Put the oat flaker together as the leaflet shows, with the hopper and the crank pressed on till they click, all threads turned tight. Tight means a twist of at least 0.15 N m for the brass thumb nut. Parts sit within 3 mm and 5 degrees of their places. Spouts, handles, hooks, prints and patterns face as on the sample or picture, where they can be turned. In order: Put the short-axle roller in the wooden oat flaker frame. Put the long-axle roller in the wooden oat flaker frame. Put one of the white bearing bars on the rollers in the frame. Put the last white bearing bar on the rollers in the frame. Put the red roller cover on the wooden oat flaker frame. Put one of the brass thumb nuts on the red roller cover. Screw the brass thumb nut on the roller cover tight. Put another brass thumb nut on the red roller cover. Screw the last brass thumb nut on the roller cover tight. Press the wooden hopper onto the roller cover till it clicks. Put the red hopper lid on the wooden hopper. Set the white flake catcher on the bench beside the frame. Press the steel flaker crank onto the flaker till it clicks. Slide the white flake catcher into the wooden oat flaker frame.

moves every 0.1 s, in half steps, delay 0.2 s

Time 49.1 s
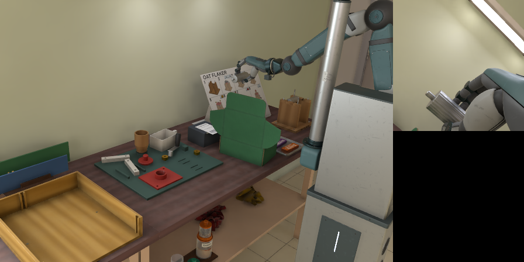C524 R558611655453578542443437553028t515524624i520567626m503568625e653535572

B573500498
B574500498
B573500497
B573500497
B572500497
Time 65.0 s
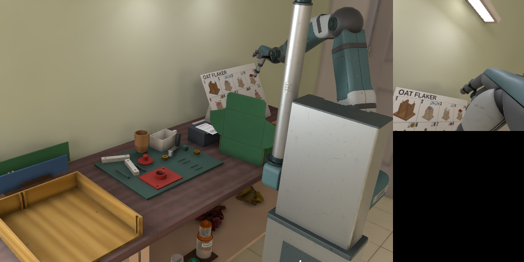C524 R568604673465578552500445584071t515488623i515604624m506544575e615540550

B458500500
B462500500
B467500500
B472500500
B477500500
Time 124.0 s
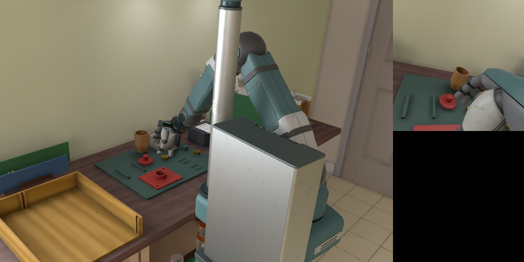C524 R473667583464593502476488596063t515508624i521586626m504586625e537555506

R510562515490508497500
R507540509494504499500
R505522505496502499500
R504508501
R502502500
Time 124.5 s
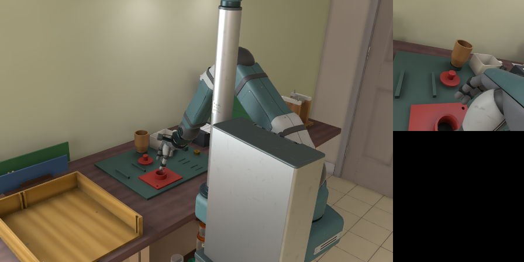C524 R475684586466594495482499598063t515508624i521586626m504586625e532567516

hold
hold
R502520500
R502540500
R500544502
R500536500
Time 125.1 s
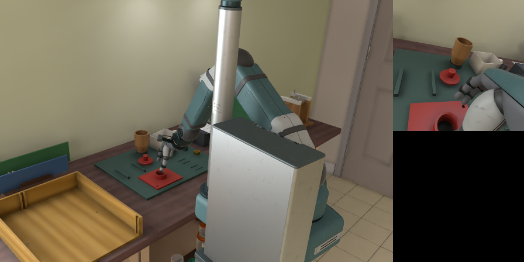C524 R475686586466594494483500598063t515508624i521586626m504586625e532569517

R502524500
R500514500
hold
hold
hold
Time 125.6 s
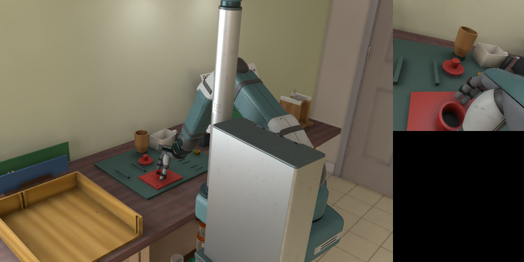C524 R475695587466594494483500598063t515508624i521586626m504586625e530575520

R502500500t500507501i500495500m500494500
Rt500513501i500489500m500488500
Ri500489500m500488500
Rt500510500i500488500m500488500
Rt500497499i500493500m500491500
Rt500504499i500497499m500500499
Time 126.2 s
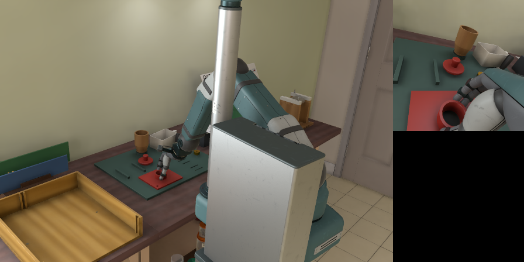C524 R475695587466594494483500598044t515517625i521577626m504576625e530575521

Rt500512498i500496499m500500499
Rt501518497i500495498
Rt501515498m500498499
Rt501514497i500490498m500494498
Rt501513498
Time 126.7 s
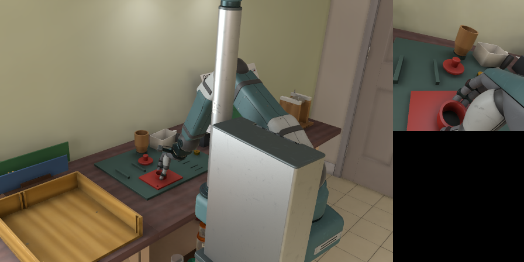C524 R475695587466594494483500598042t515518624i521575626m504575625e530575521

Rm500494499
Rt501514498
R500494500
R500476500
R500454500
R499436506502500502500
R496426517504502503500
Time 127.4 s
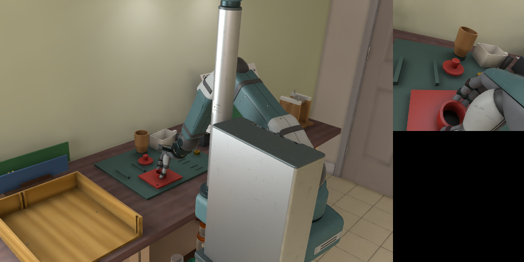C524 R475693587466594494483500598041t515518624i522575625m504574625e530573520

R492420531509502505500
R489416542511502507500
R487414546513502508500
R488414548513502508500
R488414548513502508500
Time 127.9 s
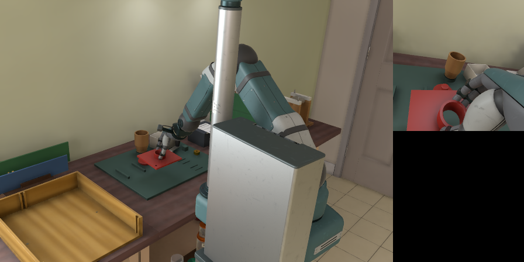C524 R473673593463593500484494598041t515518624i522575625m504574625e535564515

R487414546513502508500
R489414546513502508500
R489414546513504508500
R489414546513502508500
R488414548513502508500t502514498i499491499
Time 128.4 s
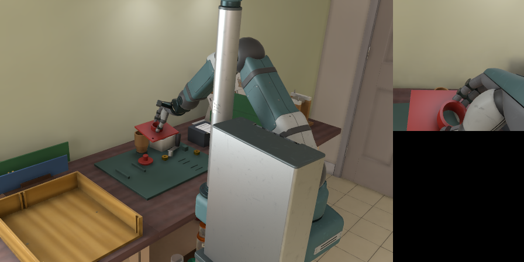C524 R470650607456589512487480597041t515518624i522575625m504574625e538559512

R488414548513502508500
R489416546513502508500
R490430535513502508500
R493448527509502507500
R496466519506502503500
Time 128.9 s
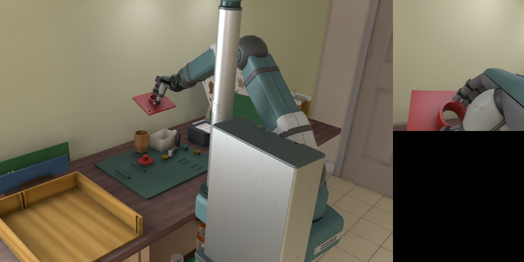C524 R466627620450583523491468594041t516518624i521575626m504574625e540558512

R499480512504500501500
R500490504
R500496500
hold
hold
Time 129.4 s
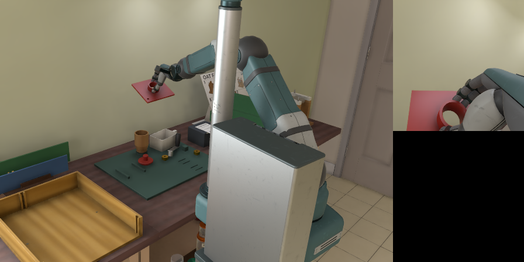C524 R465618625447580528493463593041t516518625i521575626m504574625e540558513

hold
B503500500
B507500500
B512500501
B517500501
B522500501
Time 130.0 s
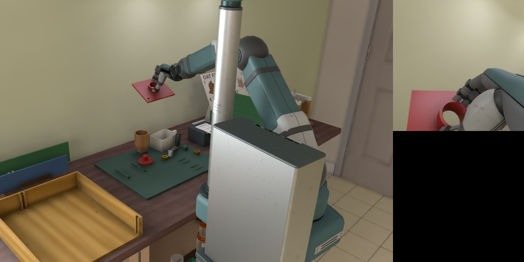C524 R465618625447580528493463593041t516518625i521575626m504574625e541558514

B527500501
B532500501
B537500501
B541500502
B545500502
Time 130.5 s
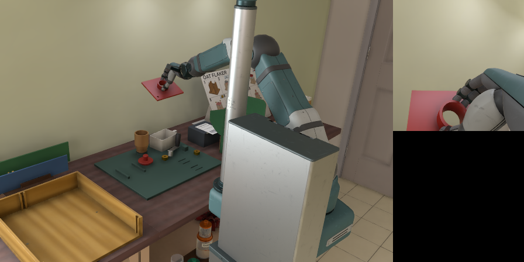C524 R475618633447580528492463593041t516518625i521575626m504574625e551558522

B549500502
B553500502
B556500502
B559500502
B562500502
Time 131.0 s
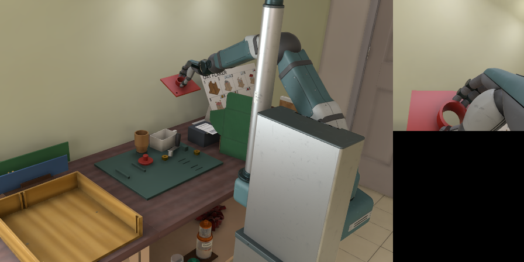C524 R494618649447580527492463593041t516518625i521575626m504574625e570558537

B565500503
B568500503
B569500503
Rt500515497 B571500503
B572500503
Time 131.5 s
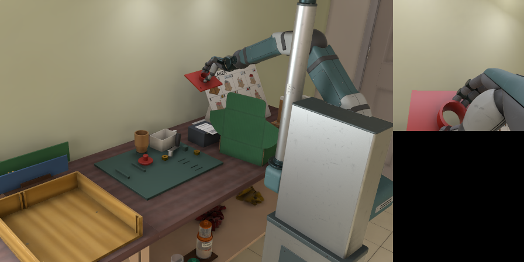C524 R519618670447580527491463592041t516518625i521575626m504574625e596558559

B574500503
B574500503
B575500503
B575500503
B574501503
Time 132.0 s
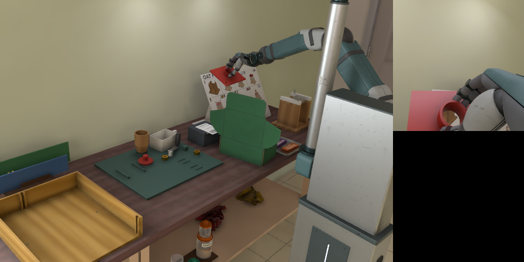C524 R548618695447580526490463592041t515518624i521575626m504574625e626558585

B573501503
B572500501
B570500500
B569500502
B567500503
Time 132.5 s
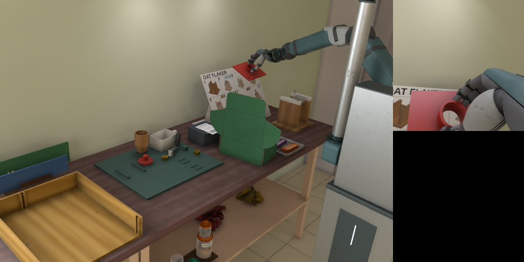C524 R576618720446580526489463592041t515518624i521575626m504574625e656558611

B565500503
B562500503
B558500502
B555500502
B552500502
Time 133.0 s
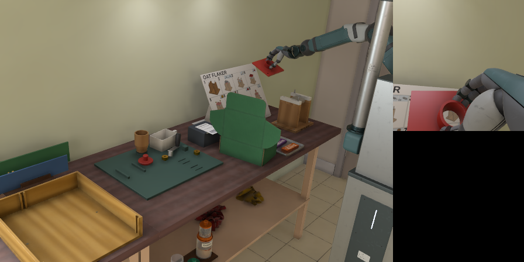C524 R603618743446580525488463592041t515518624i521575626m504574625e683558635

B548500502
B544500502
Rt501514498i499490498m501495498 B540500502
B535500501
B530500501
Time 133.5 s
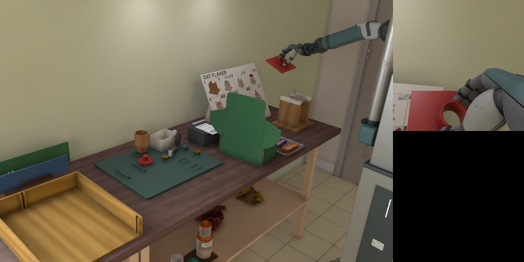C524 R623618762446580525488463592041t515518624i521575626m504574625e706558656

B526500501
B521500501
B516500500
B511500500
B507500500
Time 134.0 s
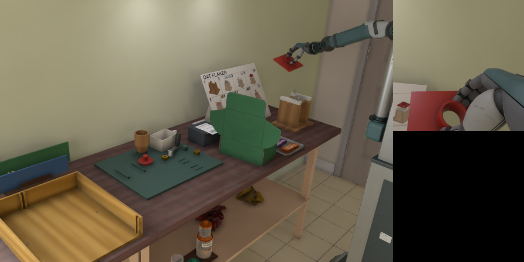C524 R633618771446580525487463592041t515517624i521574625m504573625e715558663

hold
hold
hold
R507530477489500493500
R517564456478500489500
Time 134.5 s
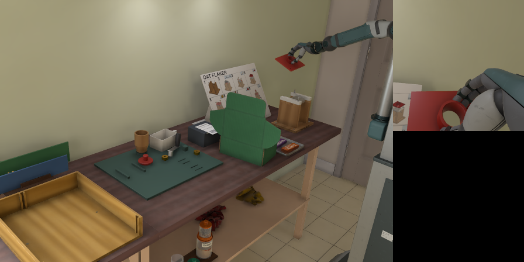C524 R635618773446580525487463592041t515517624i521574625m504573625e717558666

R518574445476498487500
R518574445476498485500
R518576445474498485500
R516574448474500485500
R513560456480500486500
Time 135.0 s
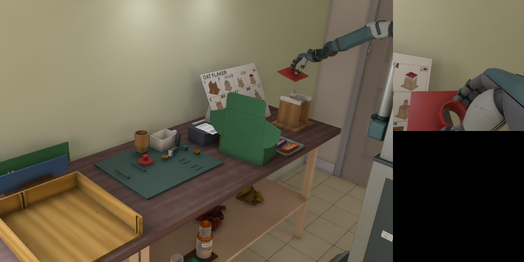C524 R639633762454588510484480597041t515517624i521574625m505573625e717557664

R512546466485498490500
R507530479491500493500
R504518487494500497500
hold
R500500498
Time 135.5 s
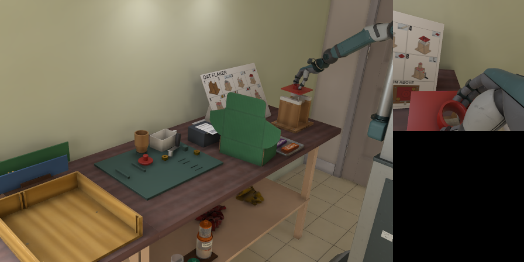C524 R643649750463593494482499598041t515517624i521574625m505573625e716558664

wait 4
R502500500
R502502500498500498500
R500508500
R500512500
R500514500
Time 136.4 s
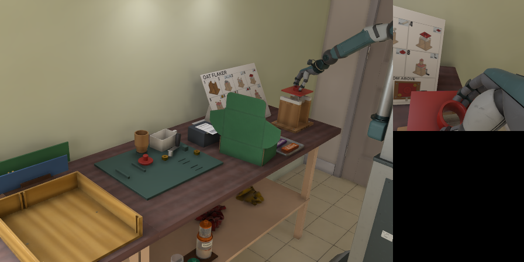C524 R643650750464593493482501598041t515517624i521574625m505573625e716558664

R502516500
R502516500
R500514500
hold
hold
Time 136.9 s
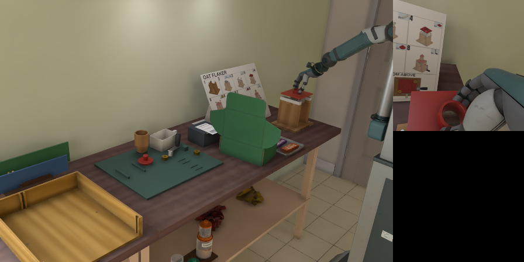C524 R643654750465593493482501598041t515517624i521574625m505573625e715560665

hold
R502500498
R500502498
R500508498
R500512500
hold
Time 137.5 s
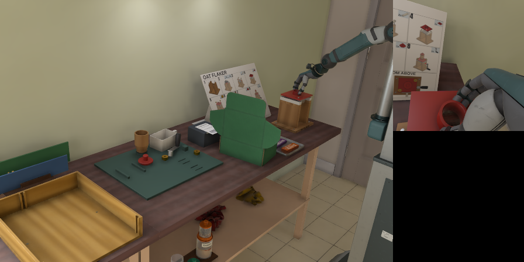C524 R643656750465593493482501598041t515517624i521574625m505573625e714560666

hold
hold
Rt502511499i500493499m500497500
Rt501504500i500498500m500499500
Rt500499500i500501500m500501500
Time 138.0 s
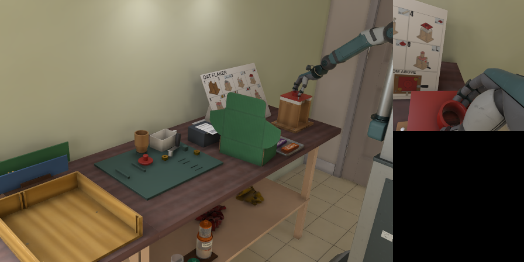C524 R643657750465593493482501598041t515517625i521574625m505573625e714561666

Rt500497500i500503500m500503500
Rt500495500i500505500m500505500
Rt500492500i500510500m500509500
Rt500494500i500507500
Rt500497500
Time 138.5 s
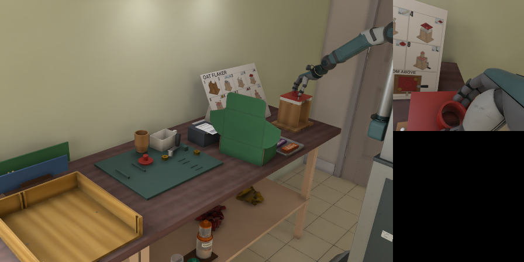C524 R643657750465593493482501598053t515512625i521580626m504579625e714561666

R502494500
R504464500
R502430498504500501500
R487410490511496507500
R469408480519490510500t500504500i500496500m500495500
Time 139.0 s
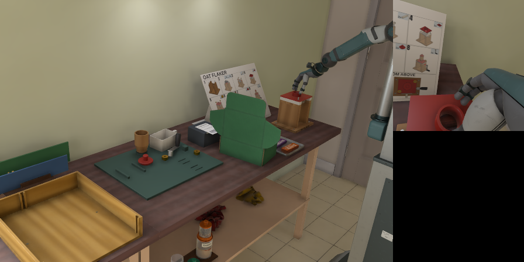C524 R643649750464593494482500598060t515509625i521584626m504584625e716558664

R455410475524488513500
R448412472526486515500t500504500i500496500m500495500
R446412470528486517500t500504500i500495500m500495500
R450418472526488517500i500495500
R457430477522490515500t500504500
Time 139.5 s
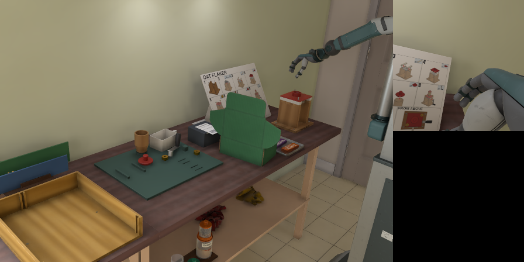C524 R633627745454589508474478594052t515512625i521580626m504579625e718550655

R466448482518492512500t500504500
R476466487511494507500t500504499i500497499m500498500
R487480492506498503500t500500499i500499500m499500500
Rt500501500
R498498498500500502500m500501500
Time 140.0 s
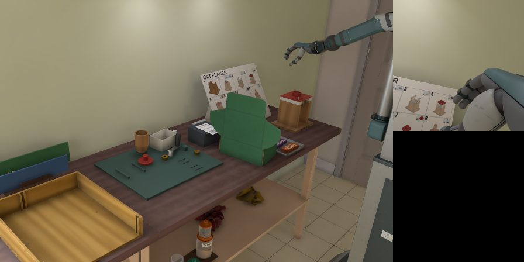C524 R623612741444581518470460587041t516518624i521574625m504575625e719546649

hold
hold
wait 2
B499500501
B494500501
B486500500
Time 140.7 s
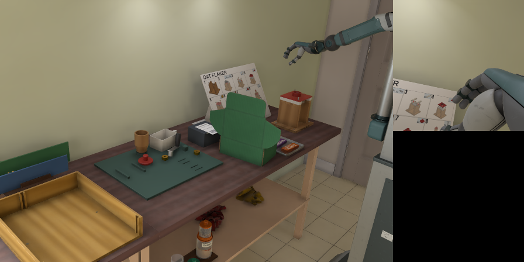C524 R623611740444581518470460587042t516519625i521575626m504576625e719546649

B477500500
B470500500
B463500500
B457500500
B451500501
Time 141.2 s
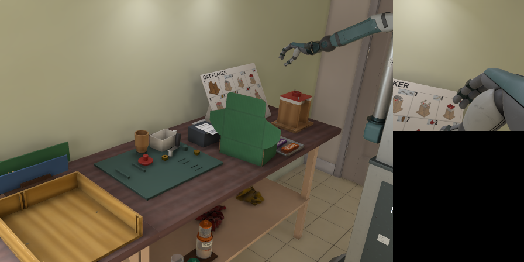C524 R615611733443581518470460587042t516519625i521575626m504576625e712546643

B445500501
B440500501
B437500500
B434500500
B431500501
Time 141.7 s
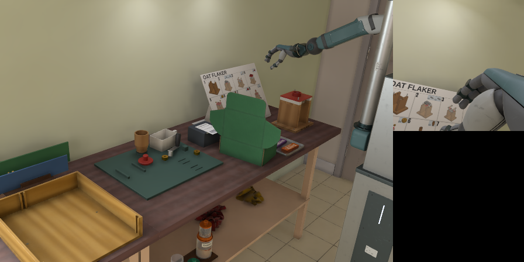C524 R593611713443581518470460586042t516519625i521575626m504576625e692546624

B429500501
B429500501
B429500501
B430500501
B432500501
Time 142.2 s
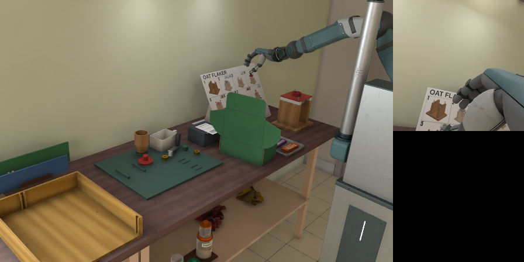C524 R564611687443581518470460586042t516519625i521575626m504576625e664546598

B434500501
B437500501
B442500500
B447500500
B452500501
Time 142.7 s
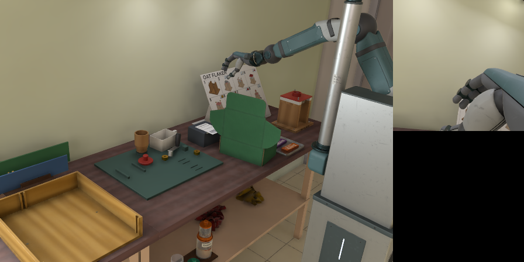C524 R535611659444581518470460586042t516519625i521575626m504576625e632546569

B458500501
B465500500
B472500500
B480500500
B487500500
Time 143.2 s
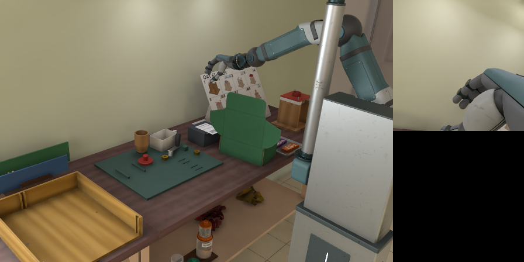C524 R520611646443581518470460586042t516519625i521575626m504576625e618546556

hold
hold
hold
hold
hold
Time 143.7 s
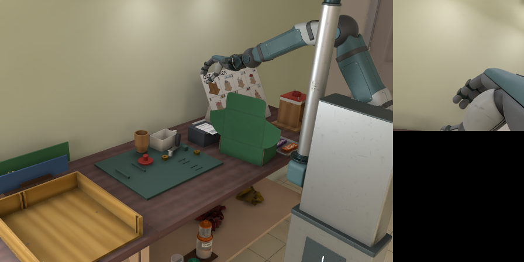C524 R516611643443581518470460586042t516519625i521575626m504576625e614546552

hold
hold
R496542500495498493500
R492584499492496485500
R490602501490496483500
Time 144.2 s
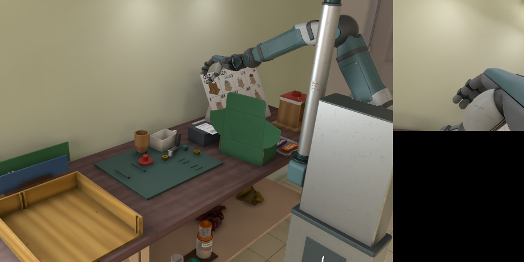C524 R516615643445582516468461587042t516519625i521575626m504576625e613547553

R490602499490496483500
R492600497490496483500
R492600499490496483500
R490598501490496485500
R490600499490494483500
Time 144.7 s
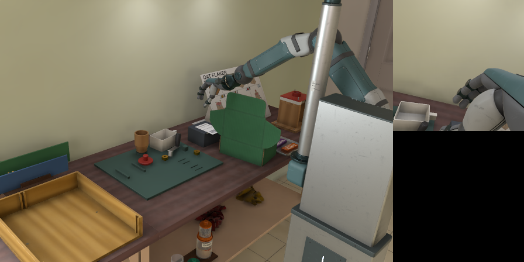C524 R514640642457590507460474588042t516519625i521575626m504576625e605555560

R492600499492494483500
R492600501490494485500
R492600501490496485500
R490596501490494485500
R492580499492496487500
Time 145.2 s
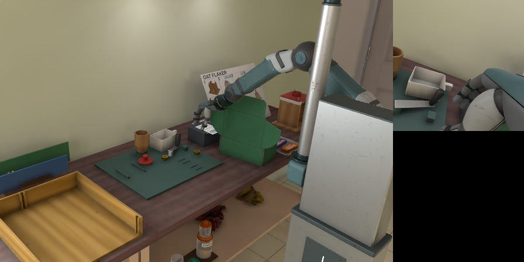C524 R512668642472596497453489588042t516519625i521575626m504576625e596570568

R496560499495496491500
R498538500497498494500
R498524500498498496500
hold
hold
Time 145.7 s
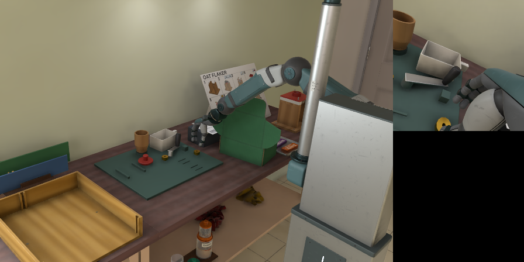C524 R511686642481598490450499586042t516519625i521575626m504576625e590584573

hold
hold
R502520502
R502540502
R502546500
